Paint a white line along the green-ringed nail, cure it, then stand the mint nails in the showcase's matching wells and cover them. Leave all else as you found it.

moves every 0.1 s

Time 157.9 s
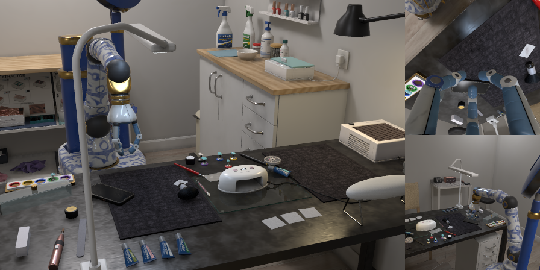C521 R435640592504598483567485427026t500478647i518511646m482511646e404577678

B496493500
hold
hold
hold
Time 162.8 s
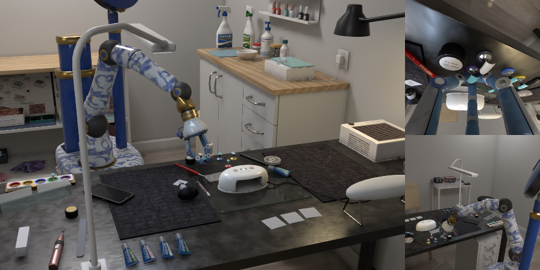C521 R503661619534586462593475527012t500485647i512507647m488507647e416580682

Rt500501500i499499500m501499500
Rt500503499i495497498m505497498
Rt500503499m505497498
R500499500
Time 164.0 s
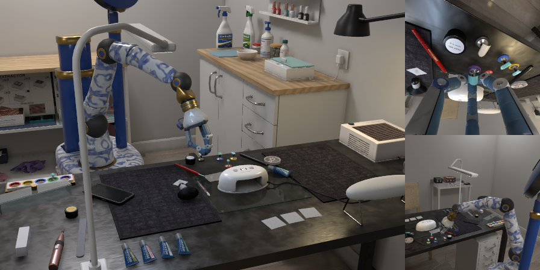C521 R503652619534586462593475527002t500489645i507504645m493504645e414579684

hold
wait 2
R499494500
R496488499500501500500
R483487495500504500500
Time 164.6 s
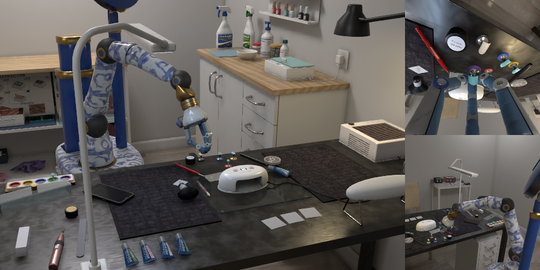C521 R502650619534586462593475526002t500489645i507504645m493504645e413578684

R469489490500507501500
R458493486501510502500
R452497485501511502500
R451499485501511502500
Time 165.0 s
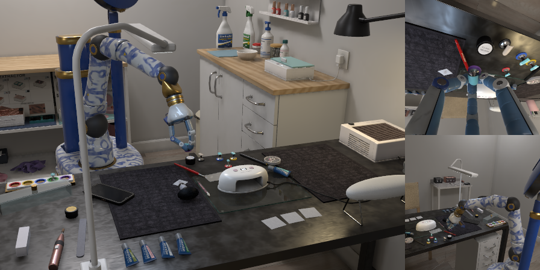C521 R485647614528587459596476514002t500489645i507504645m493504645e405576688

R450499484500512502500
R450499484500512502500
R450499484501512502500
R451499484501511503500
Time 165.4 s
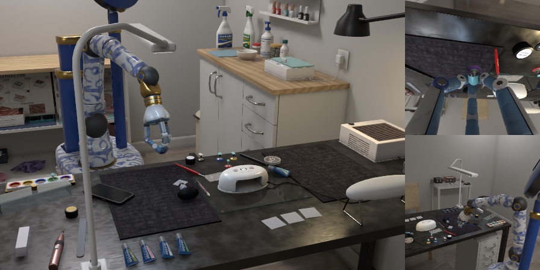C521 R466646608520587455597477499002t500489645i507504645m493504645e397574693

R451499484501511503500
R450499485501512502500
R451498484501512502500
R451499484501512503500
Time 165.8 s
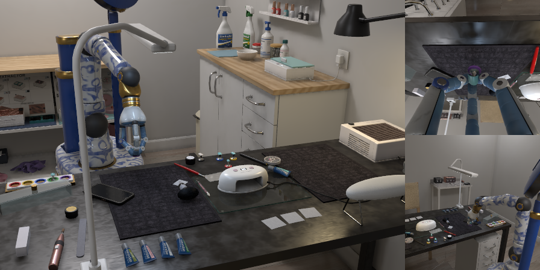C521 R441646601509588454596480480002t500489645i507504645m493504645e392573696

R451499484500512503500
R450499484500511502500
R450499484500511502500
R451499484501512502500
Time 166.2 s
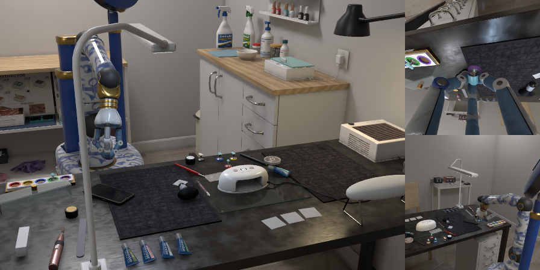C521 R420646595499589454592483464002t500489645i507504645m493504645e390573697

R451498484501512502500
R451499484500511502500
R452500485500511503500
R456504486500511503500
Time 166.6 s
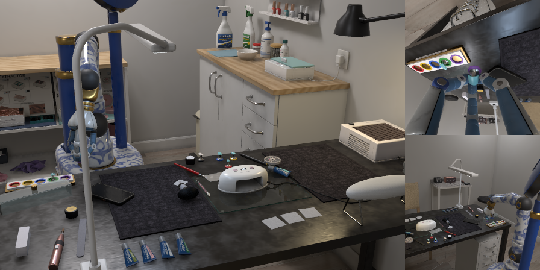C521 R398645588489589456585486449002t500489645i507504645m493504645e390574694

R463508488500509502500
R477511493500505501500
R491512497
R498508500
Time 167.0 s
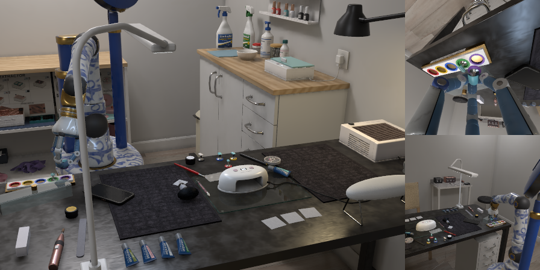C521 R387650585484589458581487442002t500489645i507504645m493504645e391574690

hold
hold
hold
hold
R501502497
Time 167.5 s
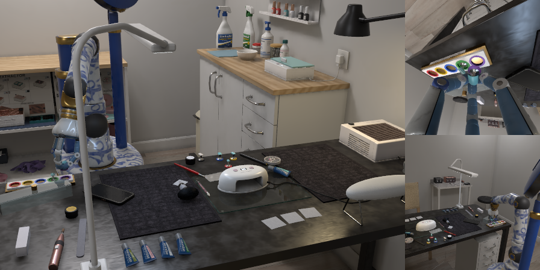C521 R387651585484589458581487442002t500489645i507504645m493504645e391574690

R502505495
R502508495
R501511498
R500511499
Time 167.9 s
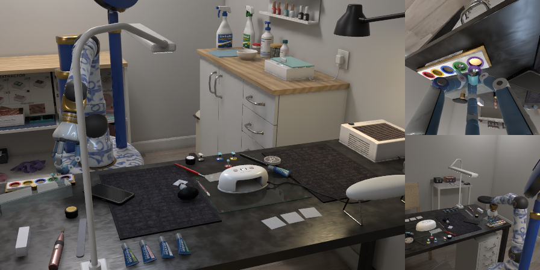C521 R388654583484589458581487442002t500489645i507504645m493504645e392574687

R500508500
R500504500
hold
hold
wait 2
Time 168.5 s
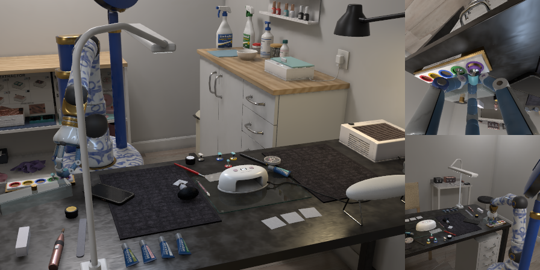C521 R388656583484589458581487442002t500489645i507504645m493504645e393575687

R500502500
R500504500
R500505501
R500504501
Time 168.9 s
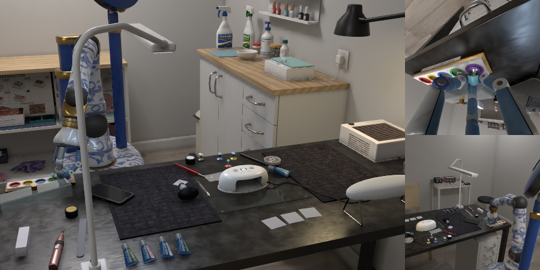C521 R388658584484589458581487442001t500489645i506504645m493504645e393575686

R500502501t500498501i501501500m499501500
Rt500493501i507504501m494504501
R499501500t500491502i511506502m490506502
Rt500492501m491506501
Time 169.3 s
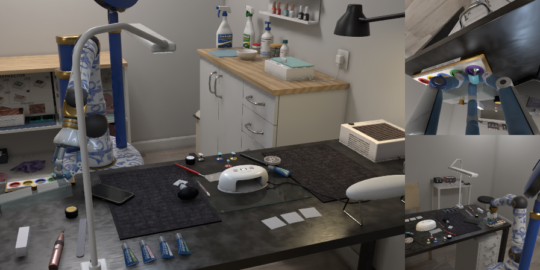C521 R388658584484589458581487442014t500484646i513507646m486507646e393575686

Rt500493501
Rt500494501i505503501
Ri505503501
Rt500496501i506503501
Ri506503502
Ri506504502
Ri504502502m501499500
Rt500502499i499499500m504498498
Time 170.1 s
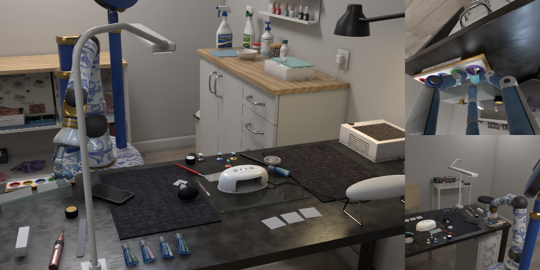C521 R388658584484589458581487442023t500479646i516509645m483510646e393575686

Ri499499500
R502499499t500501500i500500501m502499499
R503496498t500498501i503502501m497501501
R502493498i505503502m495503502
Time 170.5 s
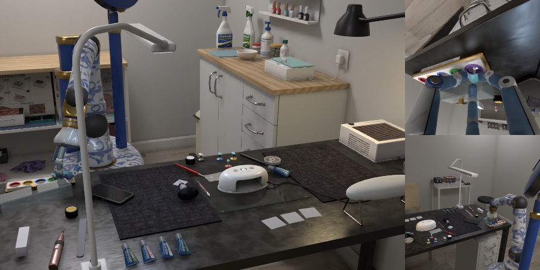C521 R388657583484589458581487442020t500480646i515509646m485509645e393575686

R500490499t500497501i504502501
R500483500
R503477501t500502500i499499500m501499500
R514476507500499500500t500503499i496497498m504497498
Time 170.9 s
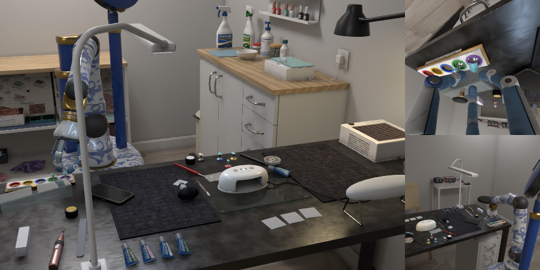C521 R389651583484589458581487442028t500478647i519511647m481511647e392574688

R527478513500497499500t500502500i498499500m501499500
R539487518499496499500t500502499i497498499m503498499
R546496520499495499500t500502499i497499499m503499499
R550500522499494499500t500500501i501501501m499501501
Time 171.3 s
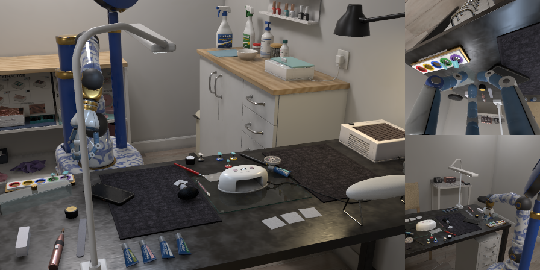C521 R404645590487589455584485447020t500481646i515509646m484509646e391574694

R550500522499494498500t500499501m498501501
R550500522499494498500
R550501522499494498500
R550501522499494498500
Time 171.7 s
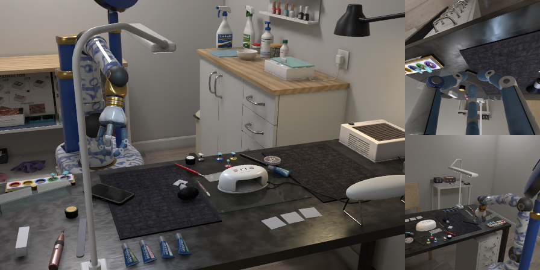C521 R426645599493588452587483455023t500480647i517510647m483510646e391573697

R550500522499494498500
R550500522499494498500
R550501522499494498500
R550501521499494498500
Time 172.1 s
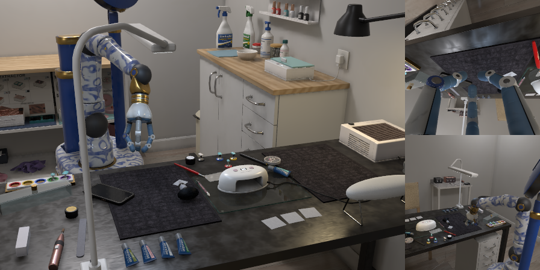C521 R449645608499587450591480463023t500480647i517510647m483510646e394574696

R550500521499494498500
R550500522499494498500
R550501522499494498500
R550501522499494498500
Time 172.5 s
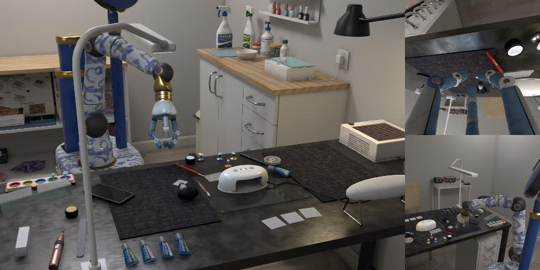C521 R471645617505586449593477471024t500480647i517510647m483510646e401575693

R550500522498494498500
R549500522498494498500
R550501521499493498500
R550501521499493498500
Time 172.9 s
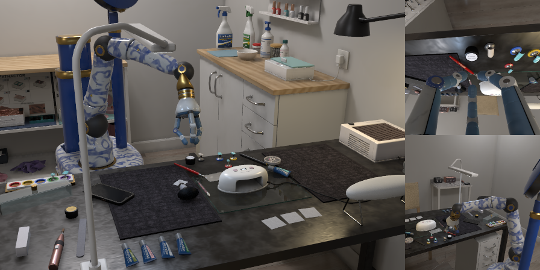C521 R493645626511585448595475480024t500480647i517510647m483510646e412577688

R549502521498494498500
R543508518498495498500
R536514514499496498500
R521516508
